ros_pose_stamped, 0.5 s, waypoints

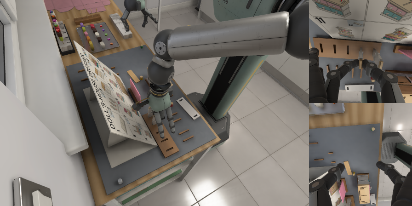R 460 -260 1004, -1 1 -100, -100 -1 1, 69, tips 0 -44 145, 23 102 129, 0 42 146, -23 103 129. L 569 181 897, 0 0 -100, 1 -100 0, 1, tips 0 10 144, 23 -90 139, 0 -8 146, -23 -90 139. Base. Camera 761 483 1471, -30 -50 -81, -89 46 5
right_pose: {position: {x: 0.4598, y: -0.2599, z: 1.0039}, orientation: {x: 0.710, y: -0.704, z: -0.006, w: 0.002}}
right_gripper: {position: 0.0690}
right_thumb: {thumb_x: 0.0000, thumb_y: -0.0444, thumb_z: 0.1450}
right_index: {index_x: 0.0230, index_y: 0.1022, index_z: 0.1292}
right_middle: {middle_x: 0.0000, middle_y: 0.0423, middle_z: 0.1462}
right_ring: {ring_x: -0.0230, ring_y: 0.1025, ring_z: 0.1291}
left_pose: {position: {x: 0.5690, y: 0.1810, z: 0.8970}, orientation: {x: 1.000, y: 0.004, z: 0.001, w: 0.000}}
left_gripper: {position: 0.0007}
left_thumb: {thumb_x: 0.0000, thumb_y: 0.0101, thumb_z: 0.1445}
left_index: {index_x: 0.0230, index_y: -0.0901, index_z: 0.1390}
left_middle: {middle_x: 0.0000, middle_y: -0.0083, middle_z: 0.1460}
left_ring: {ring_x: -0.0230, ring_y: -0.0899, ring_z: 0.1394}
base: {forward: 0.0000, left: 0.0000, turn_left: 0.000}

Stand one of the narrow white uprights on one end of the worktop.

right_pose: {position: {x: 0.4600, y: -0.2599, z: 1.0037}, orientation: {x: 0.710, y: -0.704, z: -0.006, w: 0.002}}
right_gripper: {position: 0.0693}
right_thumb: {thumb_x: 0.0000, thumb_y: -0.0446, thumb_z: 0.1452}
right_index: {index_x: 0.0230, index_y: 0.1023, index_z: 0.1292}
right_middle: {middle_x: 0.0000, middle_y: 0.0421, middle_z: 0.1465}
right_ring: {ring_x: -0.0230, ring_y: 0.1026, ring_z: 0.1290}
left_pose: {position: {x: 0.5443, y: 0.1773, z: 0.9418}, orientation: {x: 1.000, y: 0.004, z: 0.001, w: 0.001}}
left_gripper: {position: 0.0000}
left_thumb: {thumb_x: 0.0000, thumb_y: 0.0003, thumb_z: 0.1404}
left_index: {index_x: 0.0230, index_y: -0.0796, index_z: 0.1441}
left_middle: {middle_x: 0.0000, middle_y: 0.0070, middle_z: 0.1387}
left_ring: {ring_x: -0.0230, ring_y: -0.0846, ring_z: 0.1430}
base: {forward: 0.0001, left: -0.0001, turn_left: 0.000}
